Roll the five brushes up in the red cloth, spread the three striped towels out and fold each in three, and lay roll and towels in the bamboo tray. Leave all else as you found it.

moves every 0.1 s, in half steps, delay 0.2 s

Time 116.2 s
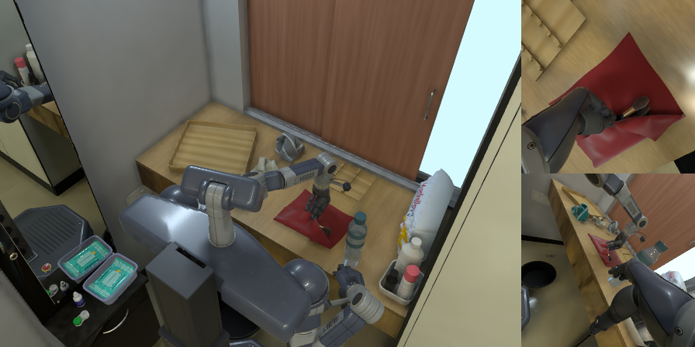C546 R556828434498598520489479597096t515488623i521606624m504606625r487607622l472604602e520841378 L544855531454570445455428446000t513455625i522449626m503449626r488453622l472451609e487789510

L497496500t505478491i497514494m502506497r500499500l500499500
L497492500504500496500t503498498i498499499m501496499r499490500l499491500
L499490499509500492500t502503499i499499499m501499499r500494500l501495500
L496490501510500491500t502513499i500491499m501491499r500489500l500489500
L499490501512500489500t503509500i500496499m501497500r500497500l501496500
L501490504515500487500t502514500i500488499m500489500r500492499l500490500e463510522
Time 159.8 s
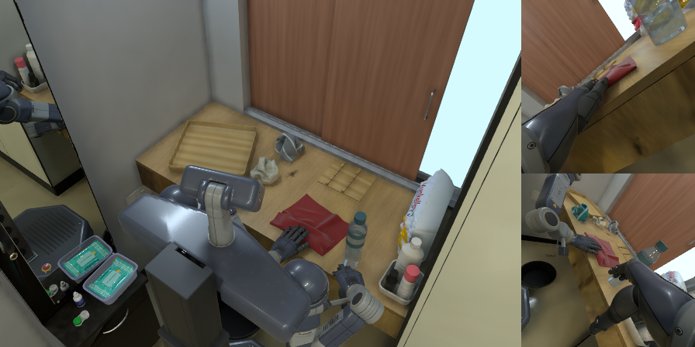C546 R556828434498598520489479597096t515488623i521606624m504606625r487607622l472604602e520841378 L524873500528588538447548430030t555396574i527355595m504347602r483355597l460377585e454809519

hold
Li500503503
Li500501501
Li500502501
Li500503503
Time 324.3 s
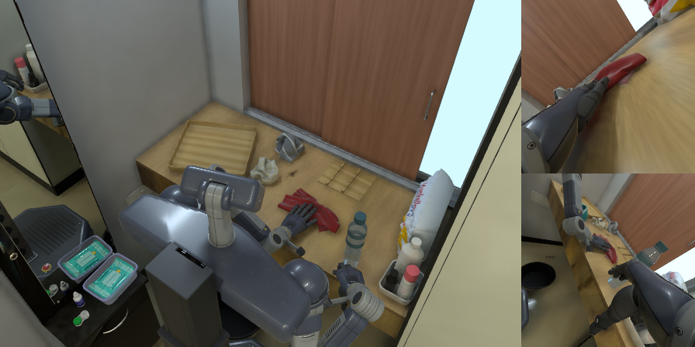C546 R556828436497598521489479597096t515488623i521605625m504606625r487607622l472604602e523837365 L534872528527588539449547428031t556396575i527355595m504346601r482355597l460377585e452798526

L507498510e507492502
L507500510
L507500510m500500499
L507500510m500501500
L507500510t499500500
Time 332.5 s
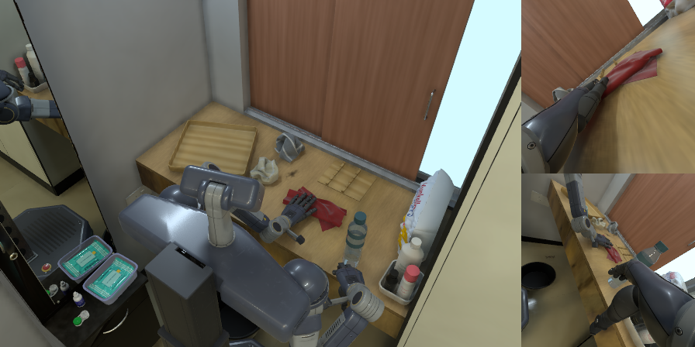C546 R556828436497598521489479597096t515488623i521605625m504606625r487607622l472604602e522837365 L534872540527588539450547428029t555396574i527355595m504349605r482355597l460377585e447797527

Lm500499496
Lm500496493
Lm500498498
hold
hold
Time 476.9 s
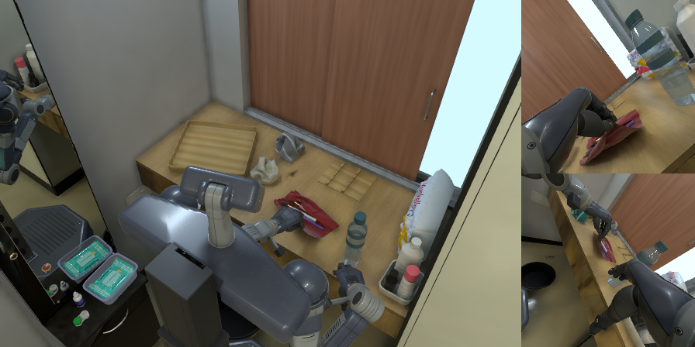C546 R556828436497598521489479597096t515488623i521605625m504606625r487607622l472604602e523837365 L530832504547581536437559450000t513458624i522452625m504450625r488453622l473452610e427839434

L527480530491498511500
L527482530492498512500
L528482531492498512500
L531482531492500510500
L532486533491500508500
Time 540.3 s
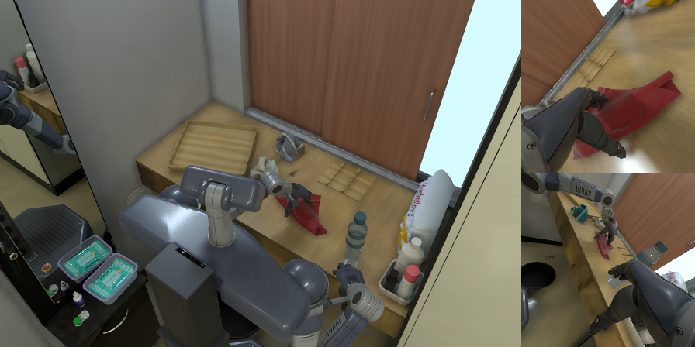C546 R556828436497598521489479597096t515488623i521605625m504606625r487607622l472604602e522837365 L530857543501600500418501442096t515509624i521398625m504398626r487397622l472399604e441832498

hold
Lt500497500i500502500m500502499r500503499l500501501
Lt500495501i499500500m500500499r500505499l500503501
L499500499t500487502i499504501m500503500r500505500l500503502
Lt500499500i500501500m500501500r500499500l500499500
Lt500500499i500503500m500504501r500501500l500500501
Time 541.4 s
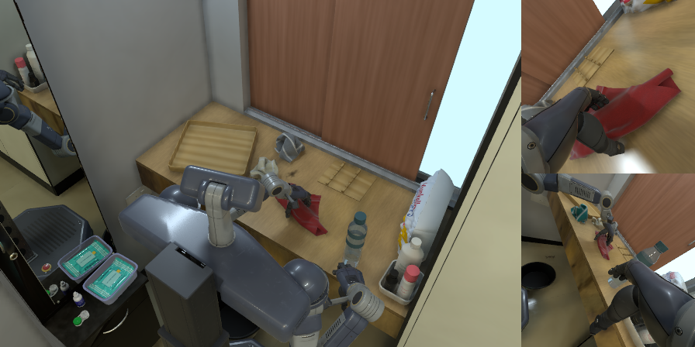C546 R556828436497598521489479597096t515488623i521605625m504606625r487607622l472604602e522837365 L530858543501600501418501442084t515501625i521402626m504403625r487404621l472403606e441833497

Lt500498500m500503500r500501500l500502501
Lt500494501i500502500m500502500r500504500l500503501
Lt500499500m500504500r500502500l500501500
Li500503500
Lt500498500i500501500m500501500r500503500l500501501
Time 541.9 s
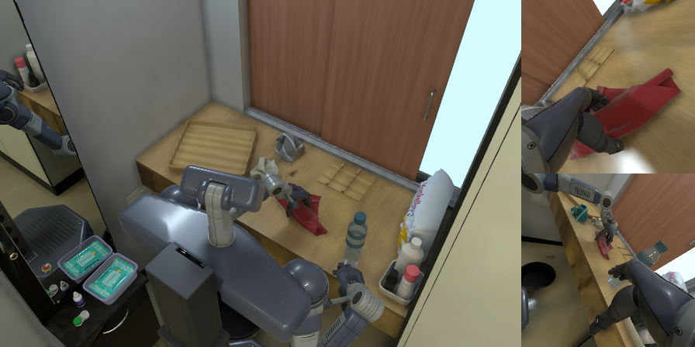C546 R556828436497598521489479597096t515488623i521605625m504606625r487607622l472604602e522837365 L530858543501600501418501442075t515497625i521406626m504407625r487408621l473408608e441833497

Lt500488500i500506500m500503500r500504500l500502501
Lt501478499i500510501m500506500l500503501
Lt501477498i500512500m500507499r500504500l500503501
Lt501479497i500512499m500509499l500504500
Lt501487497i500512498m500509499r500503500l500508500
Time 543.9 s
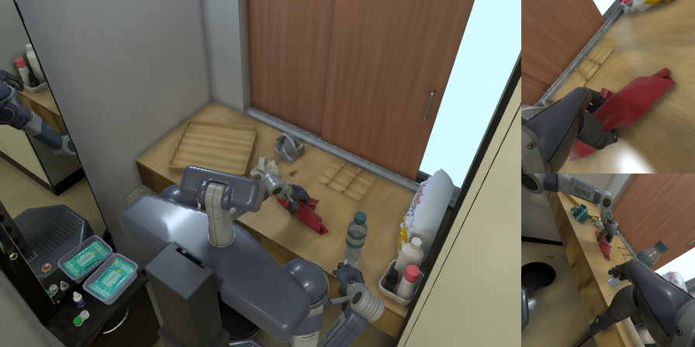C546 R556828436497598521489479597096t515488623i521605625m504606625r487607622l472604602e522837365 L530858543501600501418501442038t515476624i521423625m504423625r488425621l472423609e441833497

Lt501490498i500509499m500506500r500502500l500506500
Lt501493499i500508499r500502500
Lt500495499l500504500
Lt500497500i500506499l500503500
Lt500499501i500505500m500502500l500503500
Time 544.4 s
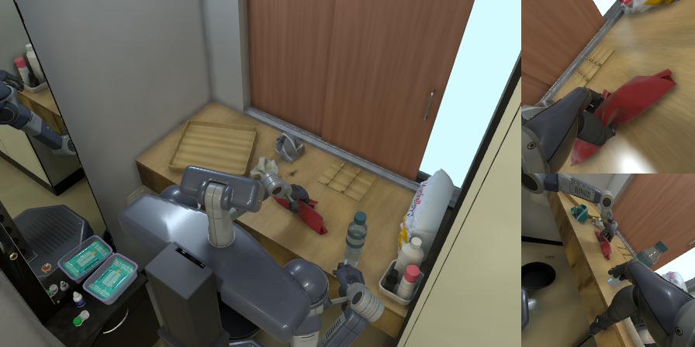C546 R556828436497598521489479597096t515488623i521605625m504606625r487607622l472604602e522837365 L530858543501600501418501442022t516466622i521429625m504429625r488428621l472429609e441833497

Lt500501501i500503500
Lt500501500i500502500l500502500
Lt500501500l500502500
hold
Lt500501500
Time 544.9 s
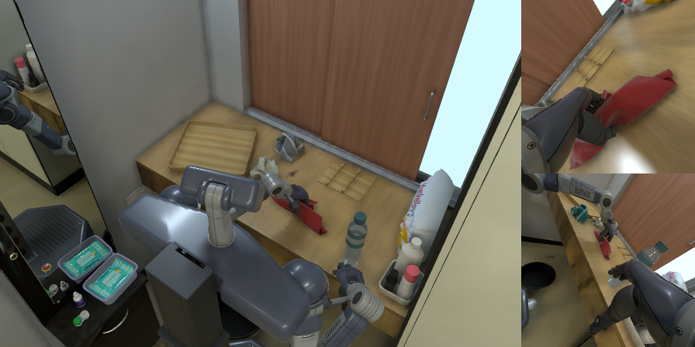C546 R556828436497598521489479597096t515488623i521605625m504606625r487607622l472604602e523837365 L530858543501600500418501442024t515470623i521431625m504431625r488429621l472433609e441833497

Li500501500
Lt500501500
hold
hold
Lt500501501
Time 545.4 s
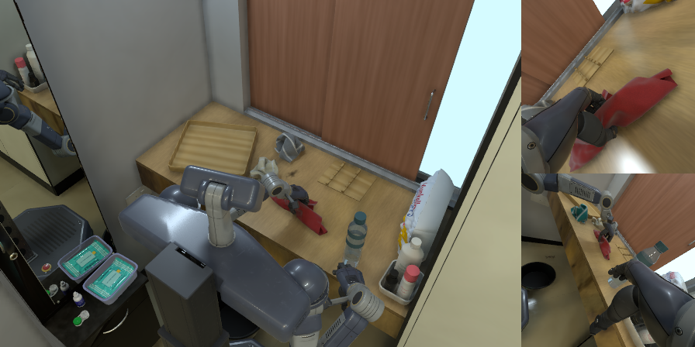C546 R556828436497598521489479597096t515488623i521605625m504606625r487607622l472604602e522837365 L530858543501600501418501442025t515472624i521431625m504431625r488429621l472434609e441833497

Lt500499500
Lt501493499i500504499m500502500r500501500
Lt501486496i500507498m500504499
Lt501484496i500508498r500502500
L500498500i499508498m500504499l500501500
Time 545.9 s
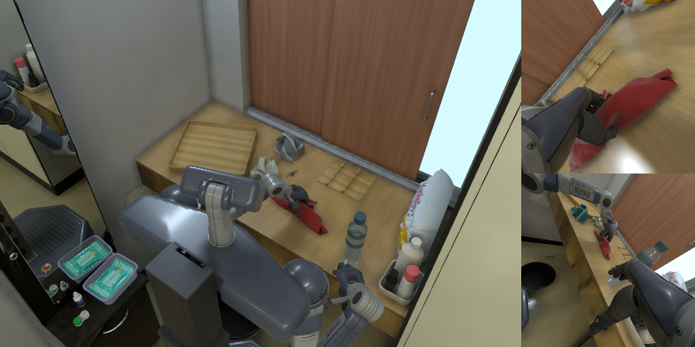C546 R556828436497598521489479597096t515488623i521605625m504606625r487607622l472604602e522837365 L530858543501600501418501442024t515471624i521432625m504432625r488430621l472434609e441833497

Lm500504499r500502500
Lt501493498i500506499m500503500l500502500
Lt501493498i500506499r500502500
L499498499m500503500l500502500
L499492499l500503500
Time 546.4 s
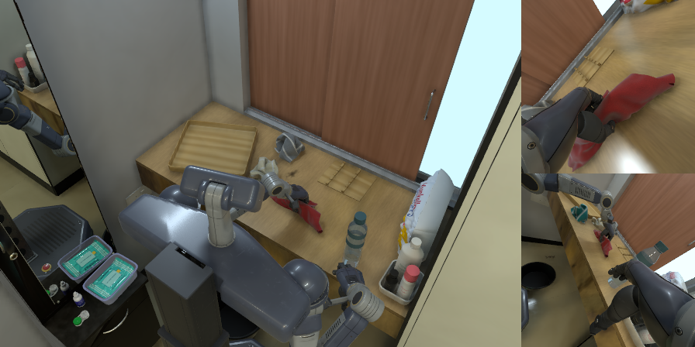C546 R556828436497598521489479597096t515488623i521605625m504606625r487607622l472604602e522837365 L530858543501600501418501442010t516461622i521436625m504436624r488432621l472435609e441833497

L499488499t501494498i500506499m500503499r500502500
L499484499t500496499
L499482499t500499500i500503500m500501500l501502500
L499482499t500501501i500501500
L499484499t499503501
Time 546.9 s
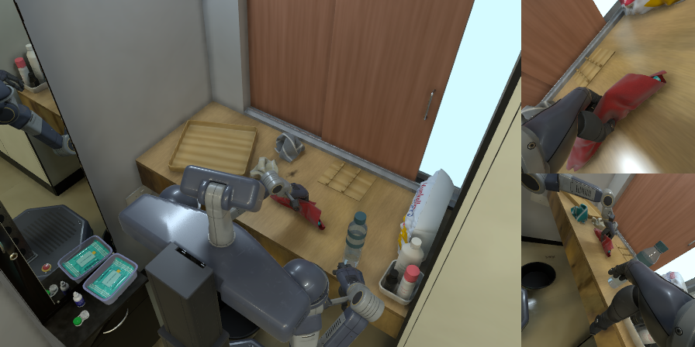C546 R556828436497598521489479597096t515488623i521605625m504606625r487607622l472604602e522837365 L530855543501600500418501442005t516459622i521440624m504438624r488434621l472438609e441832498

L497484500t499503501i499500500l500502500
L497482500t499503501i500499500
L499482499t500503501
L499484499m500500501e499492511
L497482500500498500500t500502500e498492513
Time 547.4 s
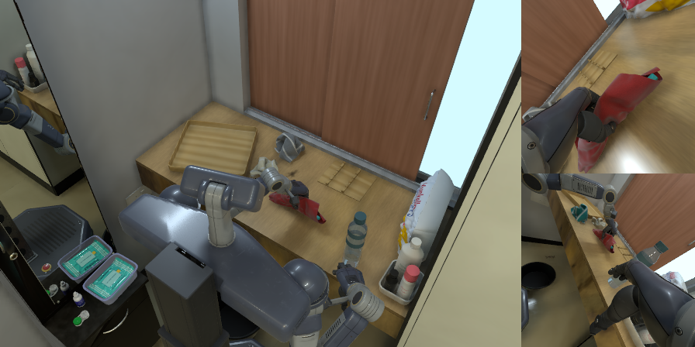C546 R556828436497598521489479597096t515488623i521605625m504606625r487607622l472604602e522837365 L530851543501600501418501442011t515464623i521439625m504438625r488434621l472440609e442831500

L497478500t500501500i500499500
L497478500500496500500
L497478500
L497478500500496500500
L497478500500496500500
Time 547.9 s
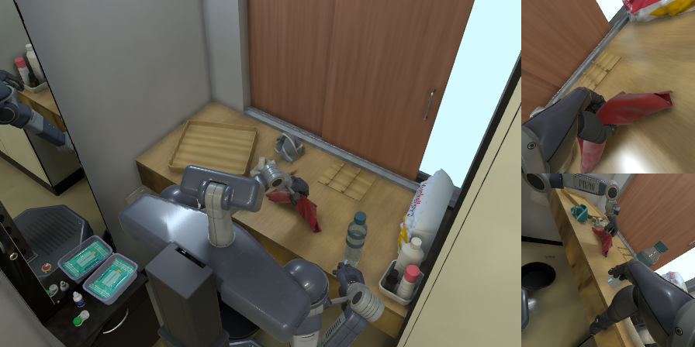C546 R556828436497598521489479597096t515488623i521605625m504606625r487607622l472604602e523837365 L529846543501600501420501440014t515466624i521437625m504438626r488434621l472440609e442829503

L497478500500496500500
L497478500
L497478500500496500500m500499499
L497480500
hold
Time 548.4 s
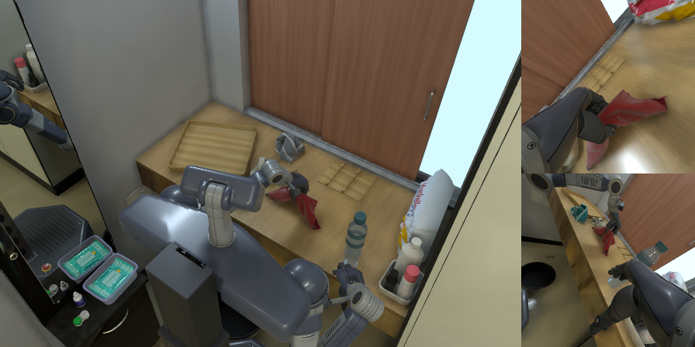C546 R556828436497598521489479597096t515488623i521605625m504606625r487607622l472604602e523837365 L529841543501600500422501438014t515466624i521437625m504438626r488434621l472440609e444828504

hold
L499498499
hold
hold
hold
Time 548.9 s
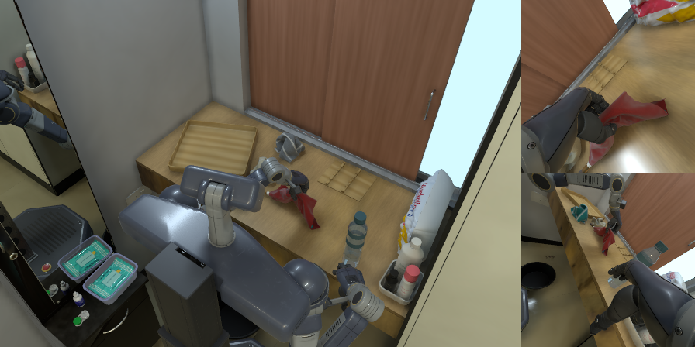C546 R556828436497598521489479597096t515488623i521605625m504606625r487607622l472604602e523837365 L529839543501600501422501437015t515466624i521437625m504437625r488434621l472440609e444827505

hold
hold
hold
hold
hold
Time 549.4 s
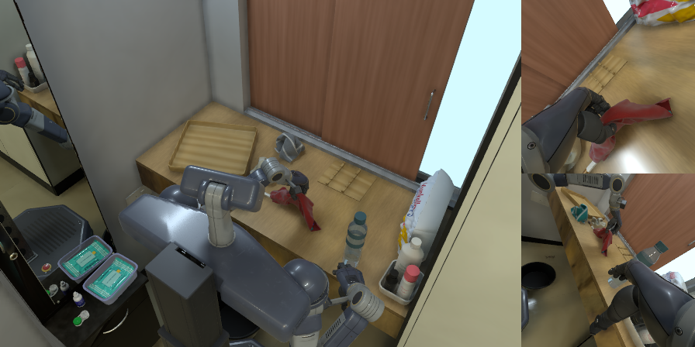C546 R556828436497598521489479597096t515488623i521605625m504606625r487607622l472604602e523837365 L529839543501600501422501437015t515466624i521437625m504436625r488434621l472440609e444827505

hold
hold
hold
hold
hold
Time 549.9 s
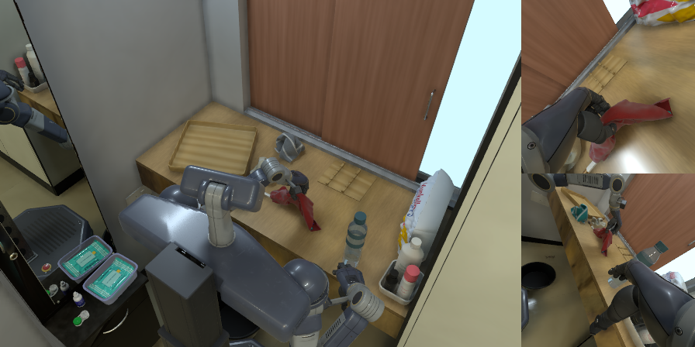C546 R556828436497598521489479597096t515488623i521605625m504606625r487607622l472604602e523837365 L529839543501600501422501437015t515466624i521437625m504436625r488434621l472440609e444827505

L499504496500498500500
L500510494
L502514493
L502514493
L502512493500498500500
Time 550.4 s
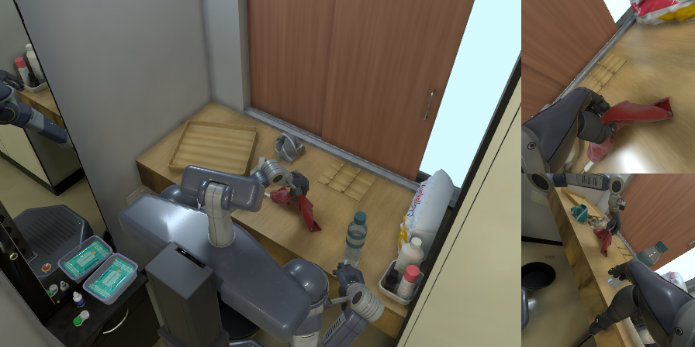C546 R556828436497598521489479597096t515488623i521605625m504606625r487607622l472604602e523837365 L529841542501600500423501436015t515466624i521437625m504436625r488434621l472440609e444828504

L500512492
L500514492
L502514493501498499500
L502514493
L500514492500498500500
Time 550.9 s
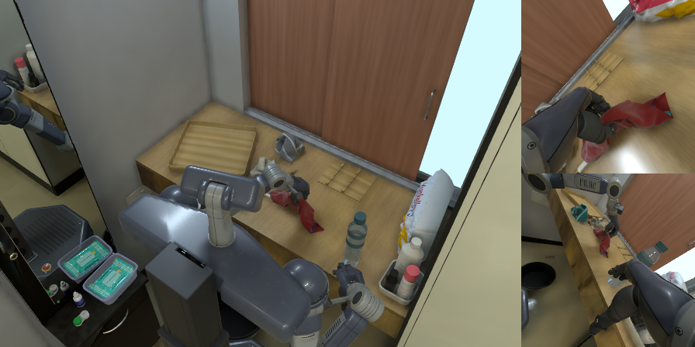C546 R556828436497598521489479597096t515488623i521605625m504606625r487607622l472604602e523837365 L530845541501600501424501435015t515466624i521437625m504436625r488434621l472440609e444830502

L499514493
L500514494
L500514494
L500514494
L500514494
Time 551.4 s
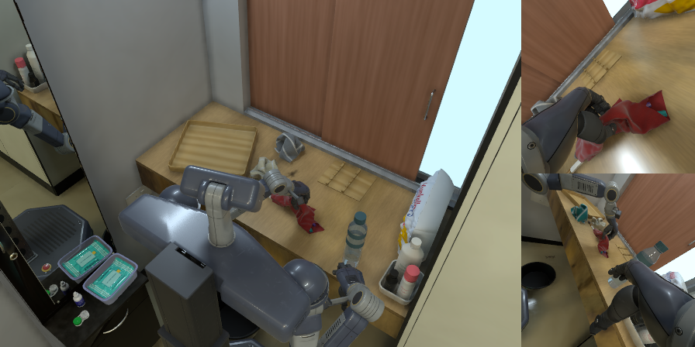C546 R556828436497598521489479597096t515488623i521605625m504606625r487607622l472604602e523837365 L530849539501600501424501435015t515466624i521437625m504436625r488434621l472440609e443831499

L499514496
L499514496
L500512494
L500510494
L500508497
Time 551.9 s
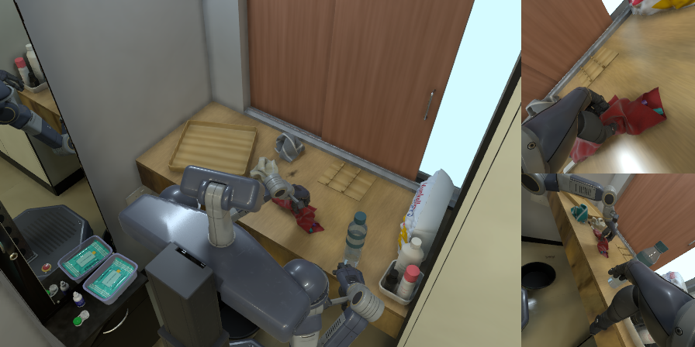C546 R556828436497598521489479597096t515488623i521605625m504606625r487607622l472604602e523837365 L531853538501600501424501435015t515466624i521437625m504436625r488434621l472440609e443833497

L499506499
L499506499
L499506499
L499506499
hold
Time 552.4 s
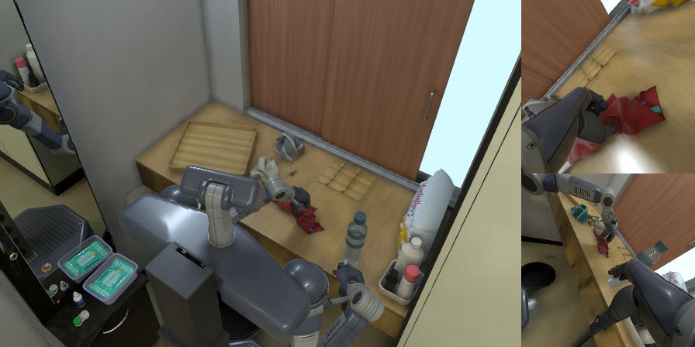C546 R556828436497598521489479597096t515488623i521605625m504606625r487607622l472604602e523837365 L531855538501600501424501435014t515466624i521437625m504436625r488434621l472440609e442833496

hold
Lm500501500
L499504499
hold
hold
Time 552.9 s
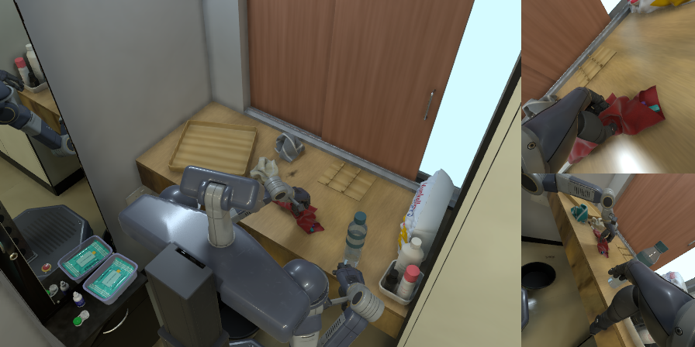C546 R556828436497598521489479597096t515488623i521605625m504606625r487607622l472604602e523837365 L531855537501600501424501435014t515466624i521437625m504437625r488434621l472440609e442833496

hold
hold
hold
hold
hold
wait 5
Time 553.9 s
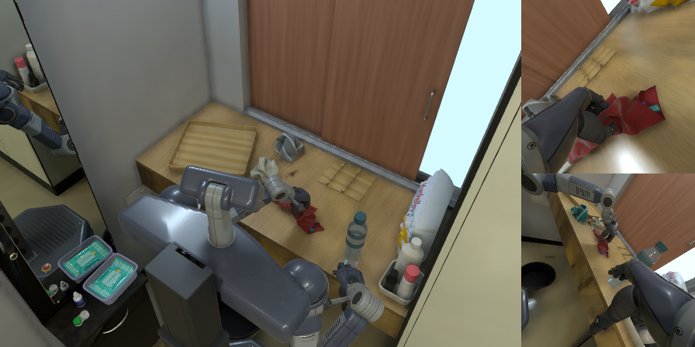C546 R556828436497598521489479597096t515488623i521605625m504606625r487607622l472604602e523837365 L531855537501600501424501435014t515466624i521437625m504437625r488434621l472440609e442833496

hold
hold
hold
hold
hold
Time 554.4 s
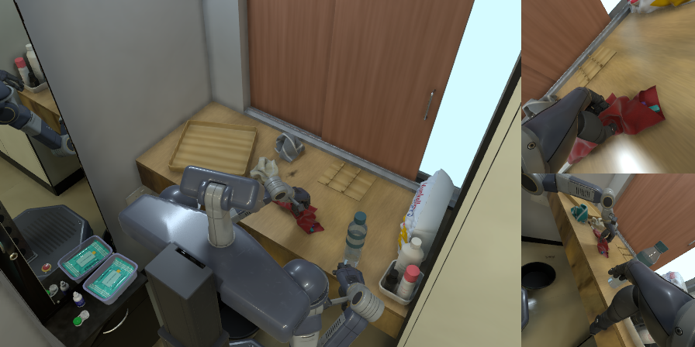C546 R556828436497598521489479597096t515488623i521605625m504606625r487607622l472604602e523837365 L531855537501600501424501435014t515466624i521437625m504437625r488434621l472440609e442833496

hold
hold
hold
hold
hold
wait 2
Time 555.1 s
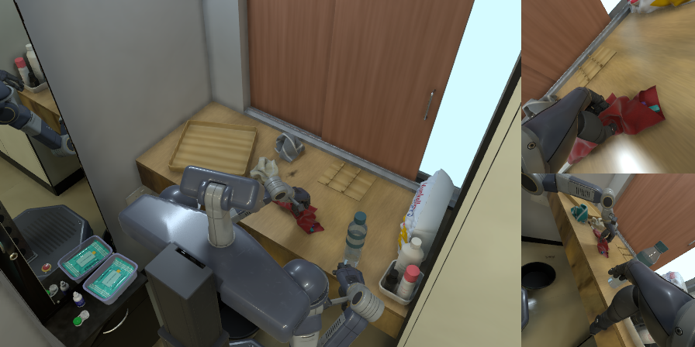C546 R556828436497598521489479597096t515488623i521605625m504606625r487607622l472604602e523837365 L531855537501600501424501435014t515466624i521437625m504437625r488434621l472440609e442833496

hold
hold
hold
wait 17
L499500499t500501501
L499496499t500503501i500499501m500499501r500499500l500497500
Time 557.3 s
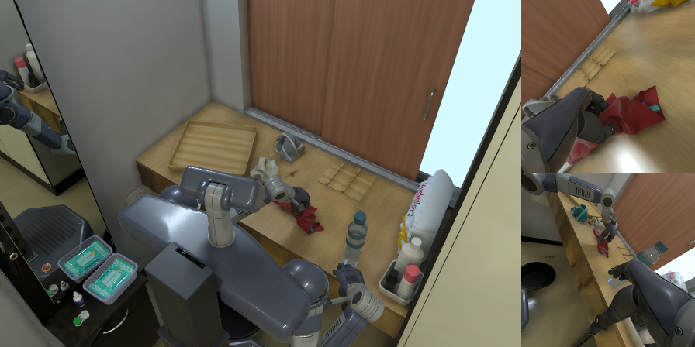C546 R556828436497598521489479597096t515488623i521605625m504606625r487607622l472604602e523837365 L531855537501600501424501435014t515466624i521437625m504437625r488434621l472440609e442833496

L499494499t500511501i500491501m500491501r500493500l499488500
L499492499t500506500i500496500m500496500r500498500l500492500
L499490499t500512500i500490500m500490500r500491500l500489500
L499488499t500502500i500499500m500499500r499500500l501496500
L499480499t500509500i500491500m500491500r500492500l500489500
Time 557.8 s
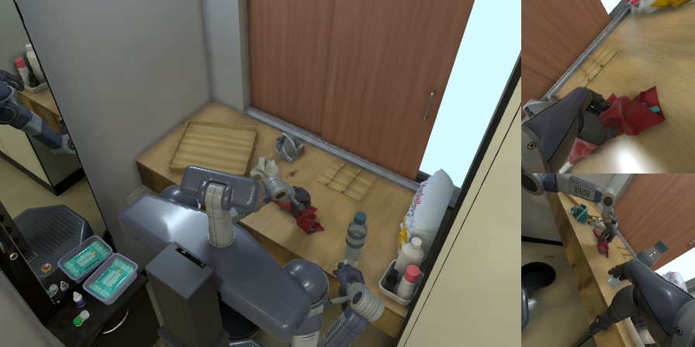C546 R556828436497598521489479597096t515488623i521605625m504606625r487607622l472604602e523837365 L531854537501600501424501435028t515474625i521432625m504431625r488430621l472431609e443833497

L499472499t500513500i500488500m500488500r500488500l501489500e502488517
L499464499
L494460500500498500500t500498500i500503500m500503500r500503500l500502499
L480464502501496499500r500508500l499504500
L464472502504496496500l499504500
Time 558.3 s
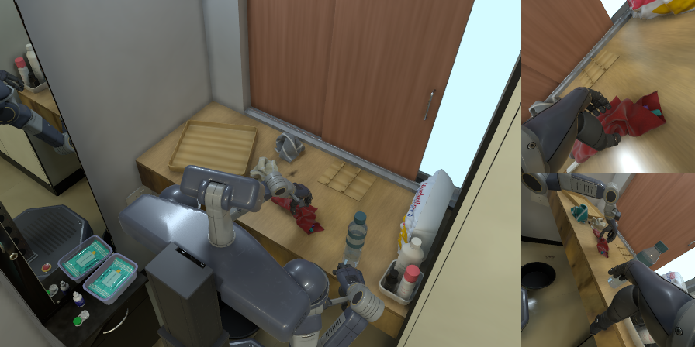C546 R556828436497598521489479597096t515488623i521605625m504606625r487607622l472604602e522837365 L531847537501600501425501434057t515489625i521417626m504417625r487416622l473417610e444830500

L456476505505494493500l500502500
L456478505503494494500
L456478505504494496500
L457478506504494496500
L457478506504494496500
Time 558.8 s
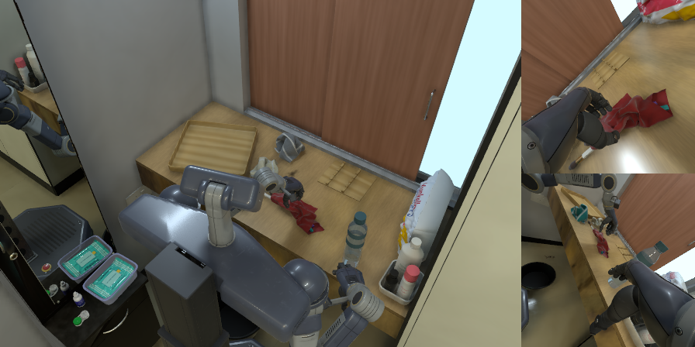C546 R556828436497598521489479597096t515488623i521605625m504606625r487607622l472604602e522837365 L521840539505600504428507431040t515481625i521426626m504426625r487425622l473423609e438834496

L456476505504492496500
L457476504504492496500
L460478504504494496500
L474488502503498497500
hold
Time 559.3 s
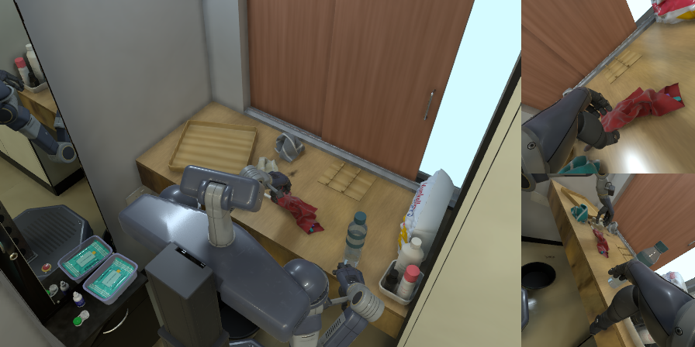C546 R556828436497598521489479597096t515488623i521605625m504606625r487607622l472604602e522837365 L510833541509599509433513427040t515481625i521426626m504426625r487425622l473423609e434836491

hold
hold
L515508484496502504500t500498500i500501500m500501500r500505500l500505500
L530516468492506510500t501493498i500504499m500502499e513490523
L536518462491506511500t500496500i500504500m500504500r500503500l500502500
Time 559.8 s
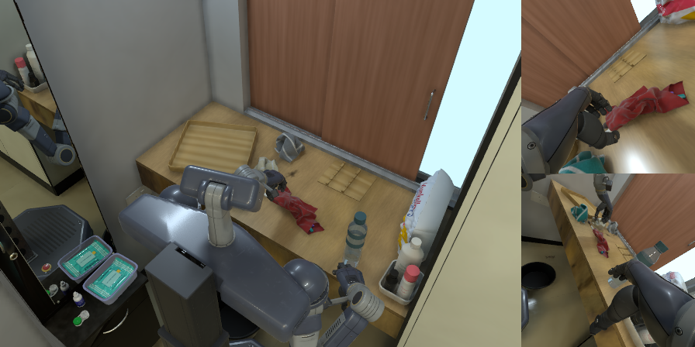C546 R556828436497598521489479597096t515488623i521605625m504606625r487607622l472604602e522837365 L508833541509599510434514426040t515481625i521426626m504426625r487425622l473423609e434836491

L535520461488506511500t500496499m500501500r500501500l500501500
L533520462488508511500t500492498i500504499m500502499
L533520462491508511500t500498500i500501500m500501500
L533518462491506511500t501494499i500504499m500503500
L533518462490506509500t500503501i500499501m500499501
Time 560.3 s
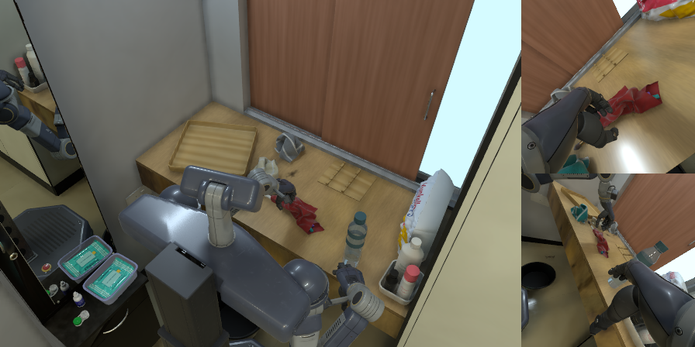C546 R556828436497598521489479597096t515488623i521605625m504606625r487607622l472604602e523837365 L518838530499600500428499430027t515472623i521431625m504429625r487430622l473428609e440833497

L534520463490506509500t500504501m500501500
L536520462488506511500
L533518462488508511500
L530520465490508509500
L518520478
